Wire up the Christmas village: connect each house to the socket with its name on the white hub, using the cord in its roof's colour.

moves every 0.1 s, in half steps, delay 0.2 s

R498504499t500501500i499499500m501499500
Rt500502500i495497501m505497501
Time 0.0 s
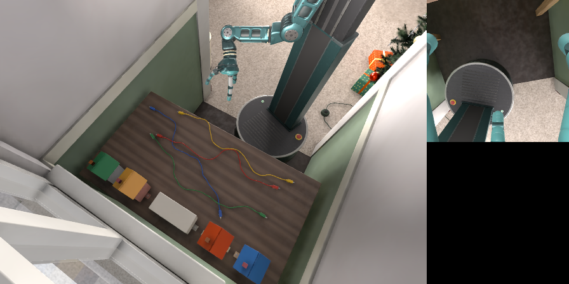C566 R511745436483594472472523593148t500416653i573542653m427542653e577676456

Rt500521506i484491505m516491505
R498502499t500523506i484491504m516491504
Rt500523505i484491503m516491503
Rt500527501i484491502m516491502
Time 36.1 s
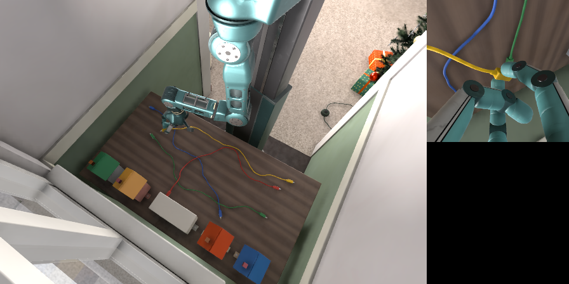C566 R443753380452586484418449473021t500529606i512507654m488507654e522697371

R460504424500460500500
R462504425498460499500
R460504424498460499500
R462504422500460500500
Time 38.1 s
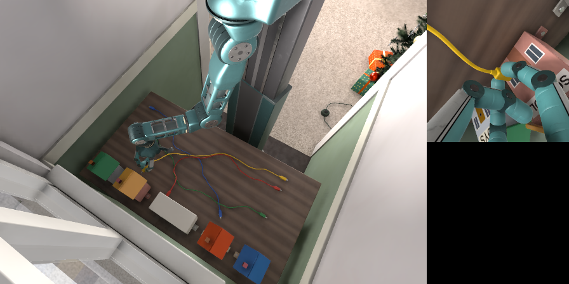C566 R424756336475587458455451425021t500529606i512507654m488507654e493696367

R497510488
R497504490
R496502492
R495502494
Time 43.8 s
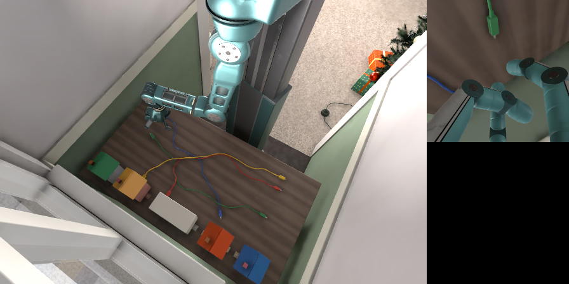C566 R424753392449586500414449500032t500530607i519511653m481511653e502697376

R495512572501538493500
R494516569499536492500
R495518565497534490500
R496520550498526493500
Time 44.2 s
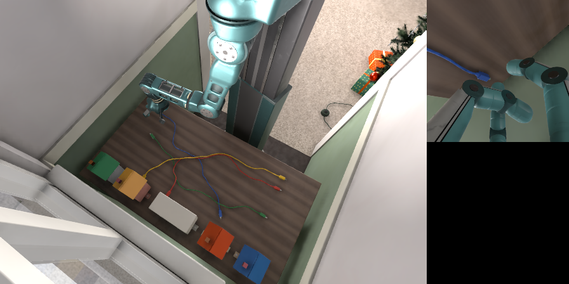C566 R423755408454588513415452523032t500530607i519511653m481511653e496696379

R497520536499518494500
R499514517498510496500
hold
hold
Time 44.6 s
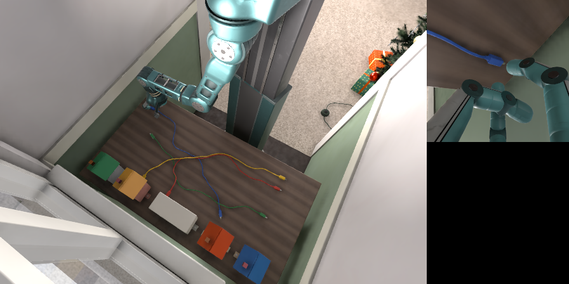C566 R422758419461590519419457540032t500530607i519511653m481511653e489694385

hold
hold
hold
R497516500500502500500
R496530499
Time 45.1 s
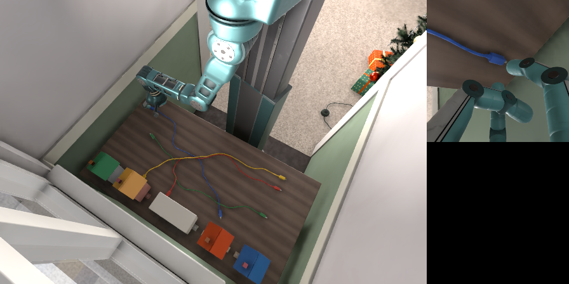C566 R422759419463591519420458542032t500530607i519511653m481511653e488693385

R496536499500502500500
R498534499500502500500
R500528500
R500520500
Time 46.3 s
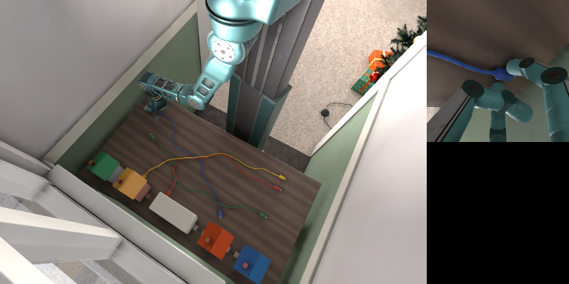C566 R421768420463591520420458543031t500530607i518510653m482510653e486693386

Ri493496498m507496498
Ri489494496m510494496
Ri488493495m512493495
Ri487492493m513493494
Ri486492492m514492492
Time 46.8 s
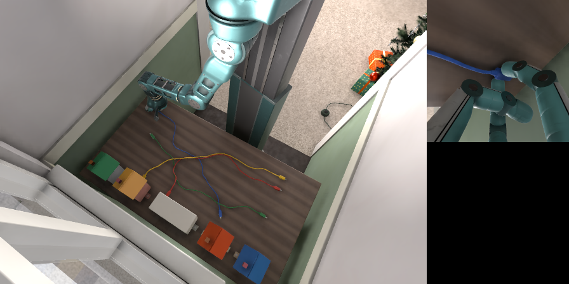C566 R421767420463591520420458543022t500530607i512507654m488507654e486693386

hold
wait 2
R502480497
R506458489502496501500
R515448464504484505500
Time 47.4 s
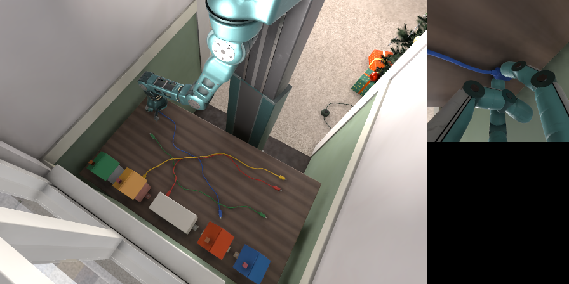C566 R421767420463591520420458543021t500530607i512507654m488507654e486693386

R527456435502472507500
R537466417504466508500
R539476414504464508500
R540486412502462507500
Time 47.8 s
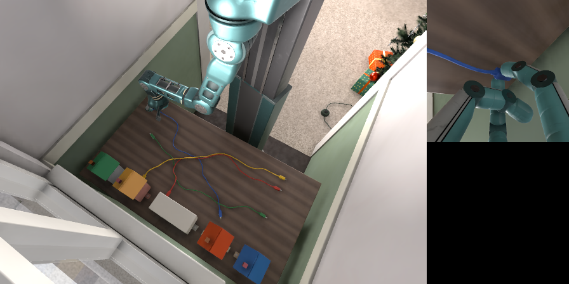C566 R424758413459589517418455535021t500530607i512507654m488507654e494695381

R537490413501460506500
R536494411499460504500
R537496410499462504500
R539498411499462504500
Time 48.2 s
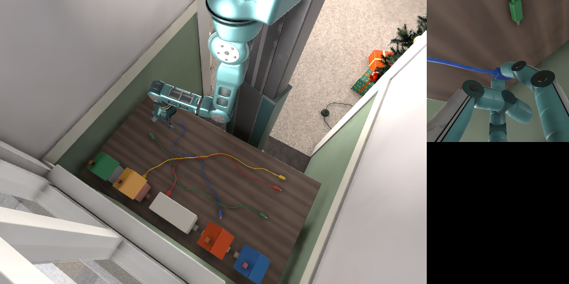C566 R432754395451587508414451511021t500530607i512507654m488507654e508698374

R539500411499460502500
R536500411499460502500
R536502411500462500500
R536504411498462499500
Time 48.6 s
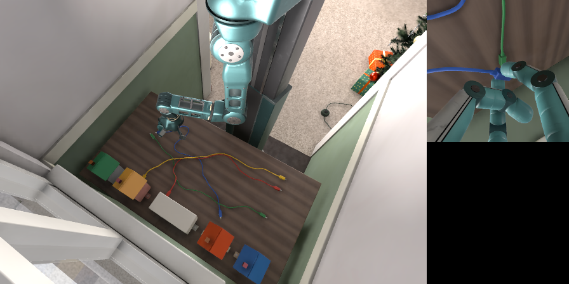C566 R440753376449586494415449488021t500530607i512507654m488507654e520697372

R536504411498462499500
R536504411498460499500
R534504410498460499500
R534504410498460499500
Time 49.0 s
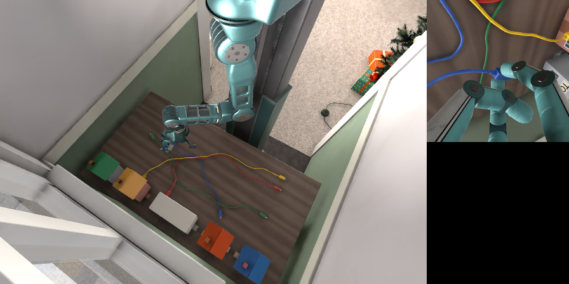C566 R447753357453586480421449466021t500530607i511507654m488507654e525696376

R533504412500462500500
R534504410500462500500
R533504409498462499500
R532502411498462499500
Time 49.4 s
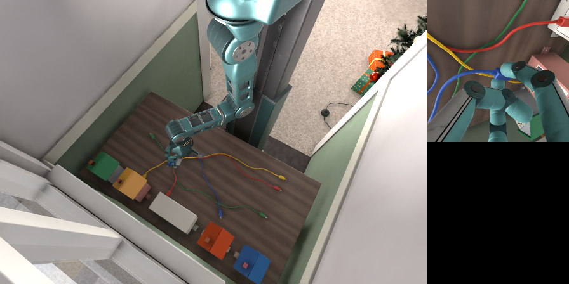C566 R455753339460586469434449445021t500530607i511507654m488507654e523696380

R527502417498464499500
R516500431497474500500
R504502450497486500500
R498502473498494499500
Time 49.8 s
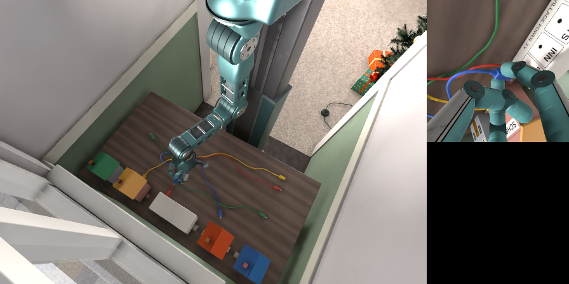C566 R462754321470586459450449430021t500530607i511507654m488507654e517697378

hold
hold
hold
R502510494501500498500
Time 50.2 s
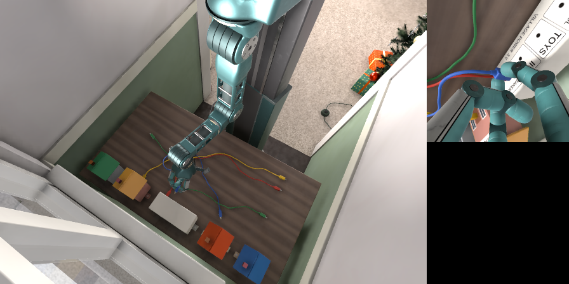C566 R462753314473586457455449427021t500530607i511507654m488507654e513698375

R504518488504500498500
R505526481504502498500
R507530478505502496500
R504526478505502496500
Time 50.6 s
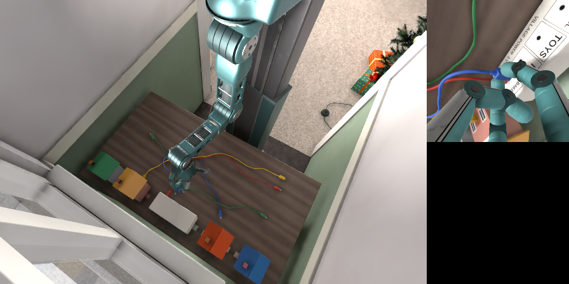C566 R462755313474587458454450426021t500530607i511507654m488507654e512698374

R502518481
R497510488
R496504492
R495502494
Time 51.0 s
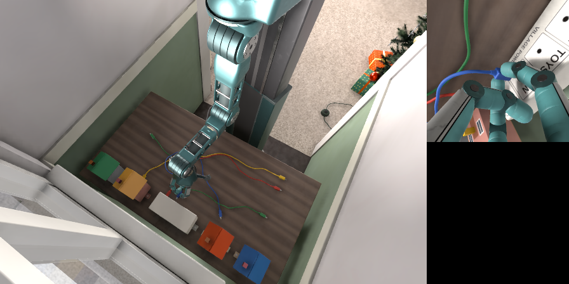C566 R463760309474588461452453426021t500530607i511507654m488507654e509698371

R495502494
R496502492
R496502492
R495502491
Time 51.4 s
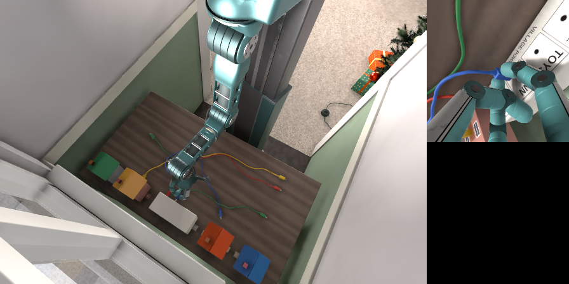C566 R462760307475588461453453426021t500530607i511507654m488507654e508697369

R495502491
R493502489
R491502485500500500500
R488502483
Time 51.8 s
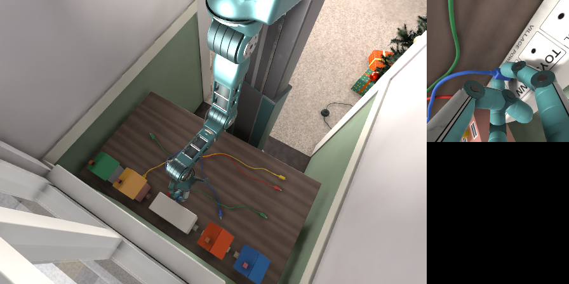C566 R462760306475588461452453425021t500530607i511507654m488507654e507697368

R488502480i496498498m505497498
R486502479i494497496m507496496
R484502478t500499497i493496495m510494494
R484504475i490494494m512493493
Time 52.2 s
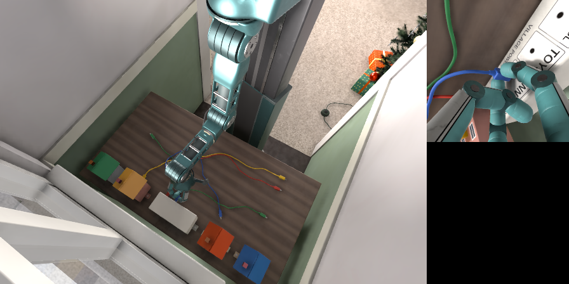C566 R461760305475589462452454425021t500530607i511506654m488507654e506697366

R484504475i488493494m513492493
Ri489494495
R488502480
R493502489
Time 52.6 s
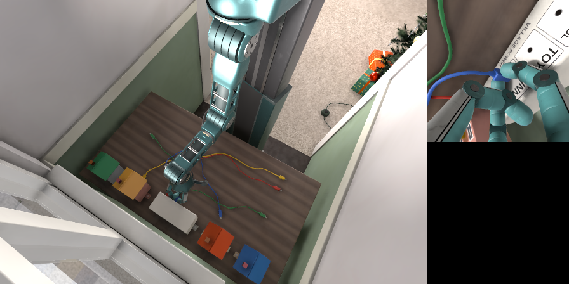C566 R461760304475589462452455425020t500529604i511507652m489506653e505697365

R500502497
R498502499
hold
hold
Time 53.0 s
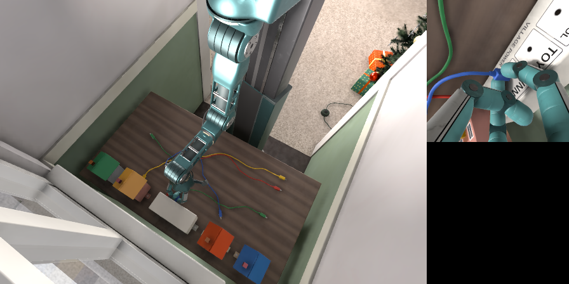C566 R461760304475589461452454425021t500529604i512507653m489507653e506697366

hold
Rt500500499i507504500m493504500
hold
Ri506504499m494504499
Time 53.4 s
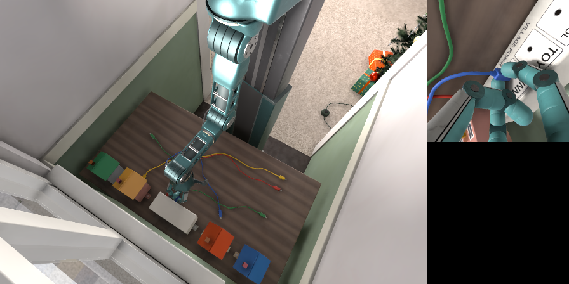C566 R461760304475589461452454425021t500529604i512507653m489507653e506697366

Ri507504500m493504500
Rt500500501i503502500m497502500
Ri502501501m499500501
Rt500501502m501499500
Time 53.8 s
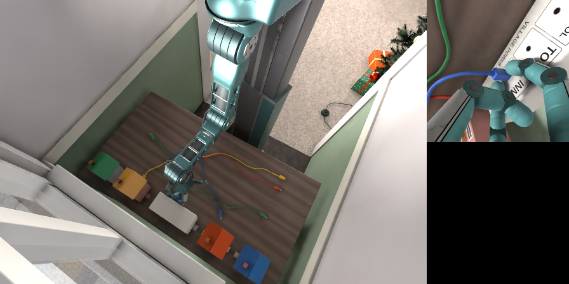C566 R460760303475589461452453425031t500529603i518510652m482510652e506697366

Rt500501502i499499501
Rt500501502i498499501
Ri497498501
Rt500500501i498499500
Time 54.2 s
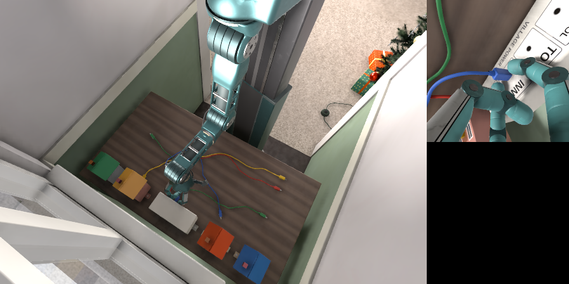C566 R460760304475588461452453425033t500529605i519511653m481511653e506697366

Ri500500499
R503500502
R510484513496500502500
R522470527495498504500
R543466526495486504500
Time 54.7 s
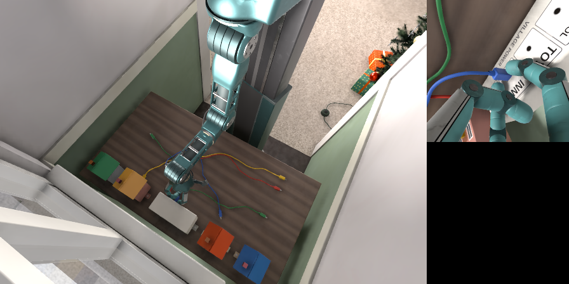C566 R460760304475588461452453425032t500530607i518510653m481511653e506697366

R562474515495474504500
R571488500496466502500
R573498488500462500500
R572502482500460500500
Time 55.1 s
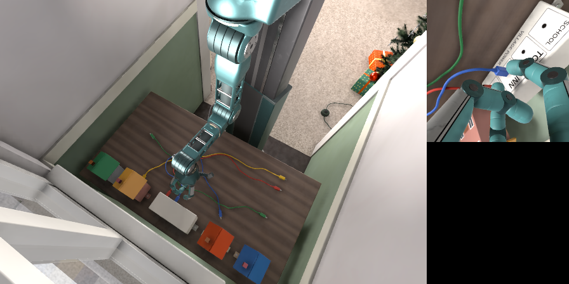C566 R468754308476586455460449423032t500530607i518511653m481511653e512698374

R572504482498460499500
R571504484498460499500
R570500481498458499500
R570500481500458500500
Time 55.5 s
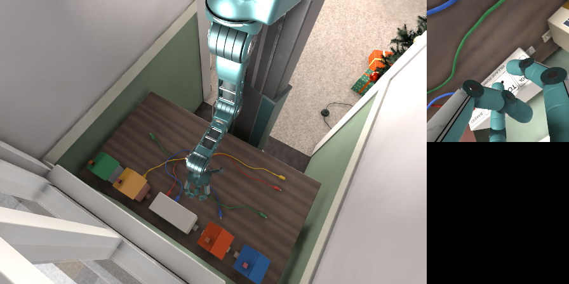C566 R484753305489586450482449416032t500530607i518511653m481511653e514697379

R572502480500460500500
R572502480501460498500
R572502480500460497500
R572502480498460499500
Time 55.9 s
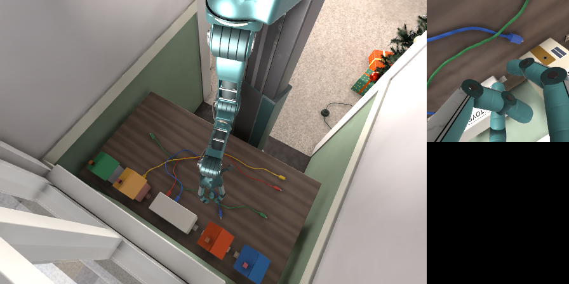C566 R499753301503586449507449414032t500530607i518511653m481511653e513697380

R573504481500460500500
R572504480503460500500
R570506478503460500500
R570508478503460500500
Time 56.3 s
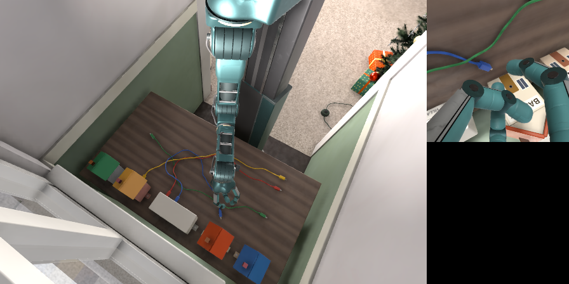C566 R514753297518586452531449420032t500530607i518511653m481511653e511698377

R573510478502460501500
R573510478503460502500
R572512480505460504500
R570516478506462505500
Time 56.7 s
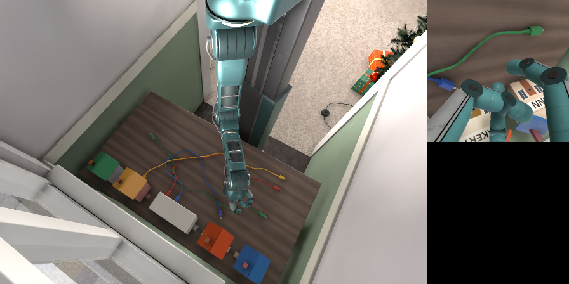C566 R529754293529587460553451431032t500530607i518511653m481511653e512697369

R564520479506466505500
R551520484505474506500
R534518489504482505500
R518512496503490502500
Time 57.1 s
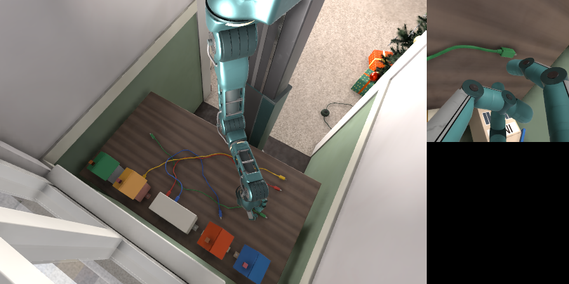C566 R543757289535589473571455445032t500530607i518511653m481511653e516696358

R506506499500496500500
hold
hold
R500516500500498500500
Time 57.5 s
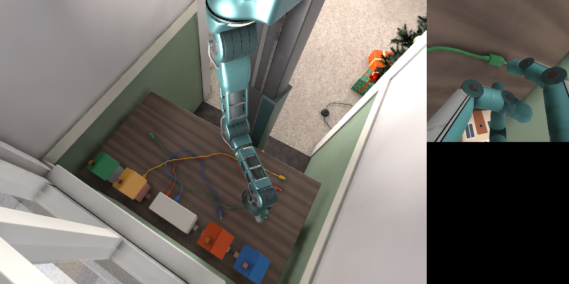C566 R548760288535591478577458451032t500530607i518511653m481511653e518695354

R500530500
R498536499500498500500
R497532500500498500500
R499526502
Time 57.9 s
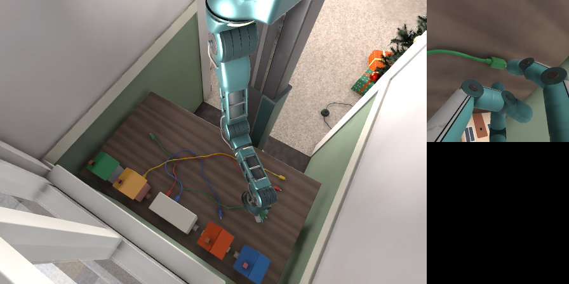C566 R548762288536591478577458452032t500530607i518511653m481511653e518695354

R500520500
R501512498
R500506500
hold
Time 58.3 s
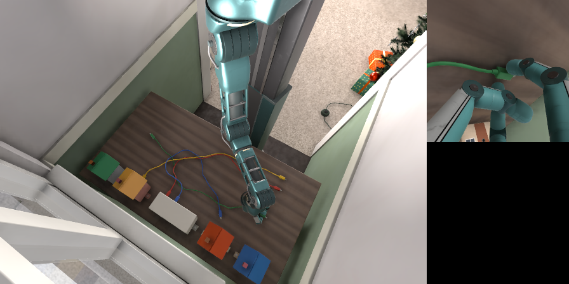C566 R548767288536591478577458453032t500529607i518511653m481511653e519695353

hold
Ri493496501m507496501
hold
Ri493496500m507496500
Ri491495498m506496499
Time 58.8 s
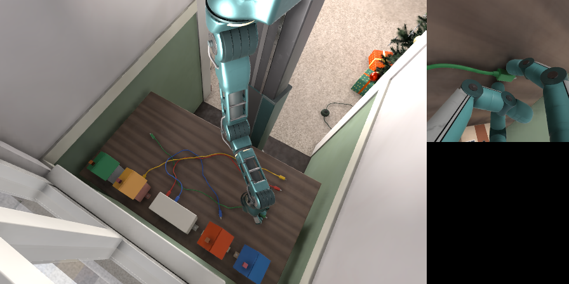C566 R548768288536591478577458453031t500530607i518510653m482510653e519695353

Ri490494497m506497499
Rm508495497
Rm511494495
Ri491495496m513492493
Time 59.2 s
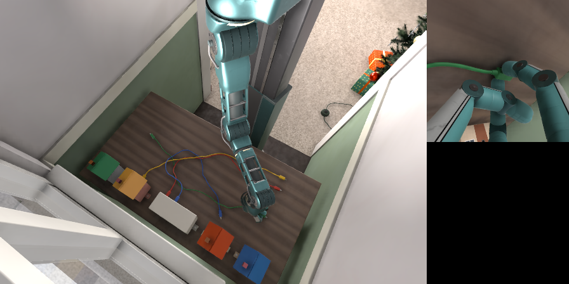C566 R548767288536591478577458453023t500530607i513507655m488507654e519695353

Rm514492492
hold
hold
R497482500500502500500
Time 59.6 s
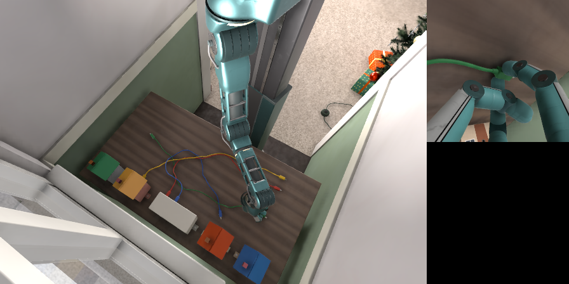C566 R548767288536591478577458453022t500530607i513508655m490506654e519695353

R493458502498504499500
R477448507498516496500
R455456516496528495500t500500498
R443468521495536494500
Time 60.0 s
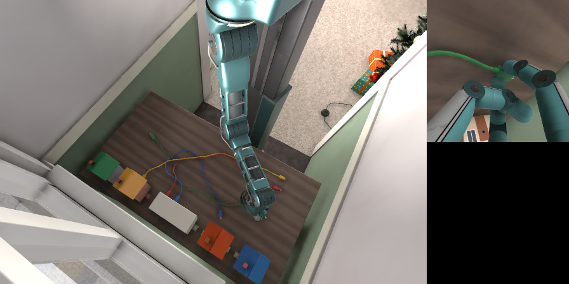C566 R547762288536590477576457451021t500529607i514508656m491505653e518695354

R440478522495538494500
R441486520495540494500
R442490519495540496500
R442494519496540499500
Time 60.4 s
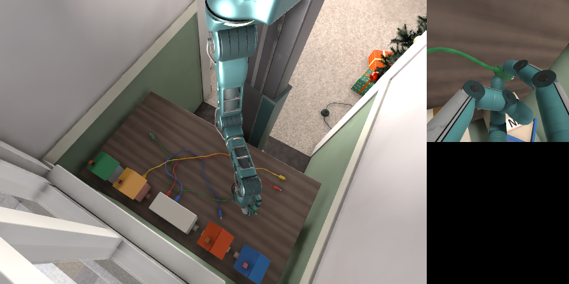C566 R535755292533588465560452436022t500530605i514508656m491505653e513697364

R441496517496540499500
R441498517498540499500
R442498519498538499500
R444500517500538500500
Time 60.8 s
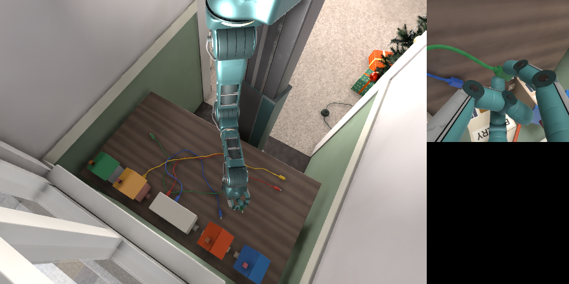C566 R523753295523586454538449423021t500529605i514508656m491505653e511698373

R444502517500540500500
R442502516500540500500
R442504519500540500500
R442504516502540501500
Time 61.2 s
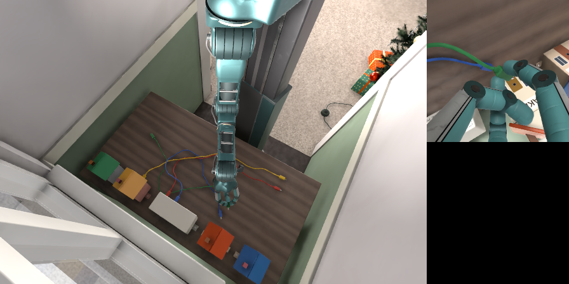C566 R511753299510586450515449416021t500530605i514508656m491505653e511697378

R442504516502540501500
R443504514502540501500
R443504514502540501500
R443504514502540501500
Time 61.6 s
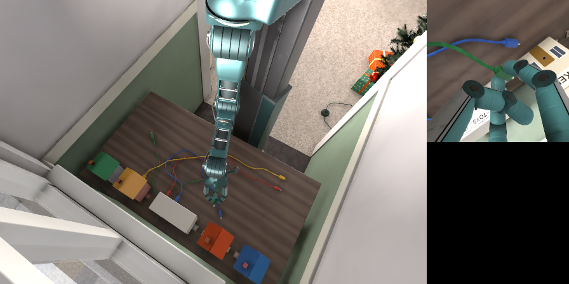C566 R499753302496586449491449414022t500530605i514508656m491505653e513697381

R442504516500538500500
R443502514499538502500
R446500511499536502500
R454500497499528502500
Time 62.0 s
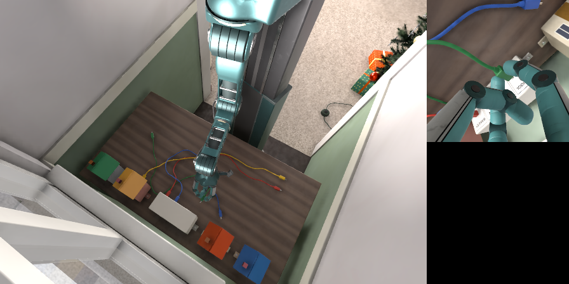C566 R487754305482586453468450420021t500529605i514508656m491505653e514697380

R464502487499518502500
R479502488
hold
hold
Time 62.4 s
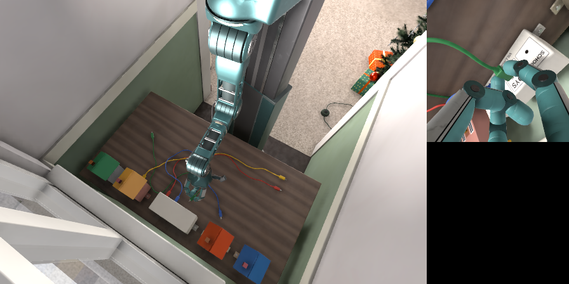C566 R478753304473586456455448427022t500530605i514508656m491505653e513697377

hold
hold
hold
R494510498503492500500
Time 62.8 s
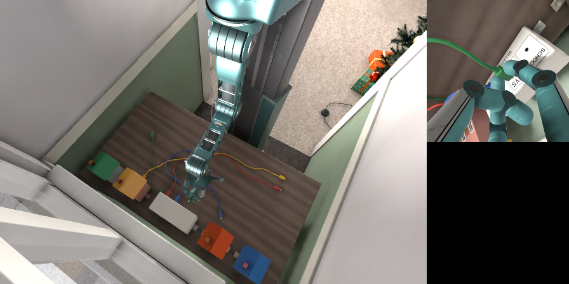C566 R477753304473586456455448427021t500529605i514508656m491505653e513697377

R487520497504484498500
R480526497507478498500
R477528497507474498500
R478526496507478498500
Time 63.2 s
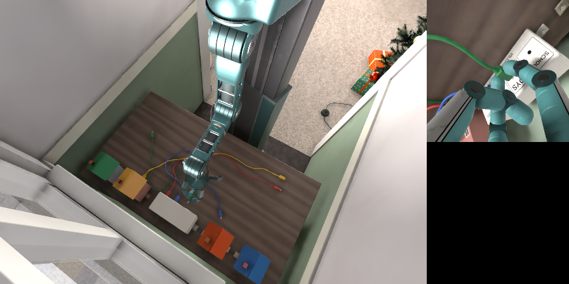C566 R476756304477587456460450423021t500530605i514508656m491505653e512698375

R483520492506484499500
R489510491503492500500
R493504492
R495502494
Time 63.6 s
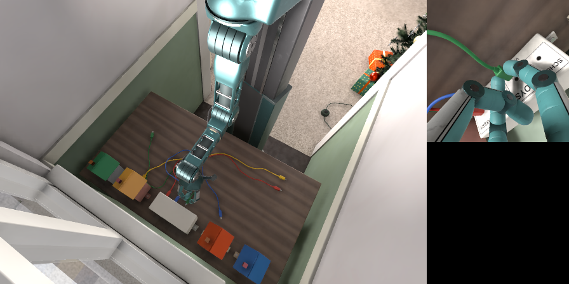C566 R472760303484589457471454416022t500530605i514508656m491505653e510698370

R496502492
R496502492
R496502492
R495502491
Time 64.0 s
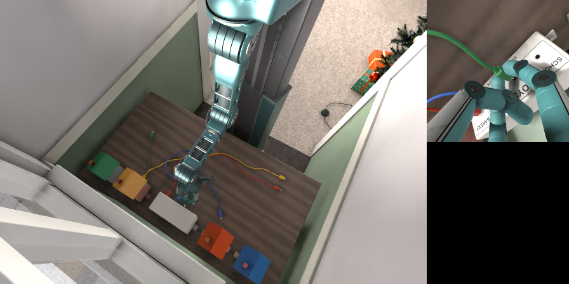C566 R471760301484589457471454416021t500529605i514508656m491505653e509697368

R495502491
R493502489
R490502487
R489502484
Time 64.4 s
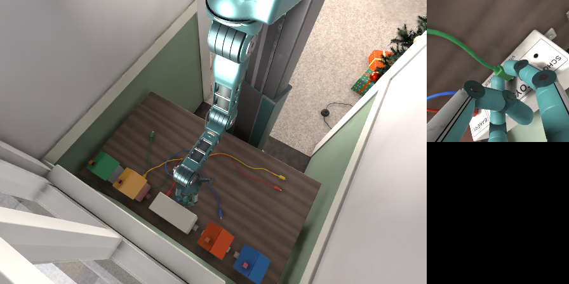C566 R470760300484589457471454416021t500530605i515509656m492505653e508697367

R489502481
R486502479
R486502476t500500502m497502501
R484500475t500499499m495503502
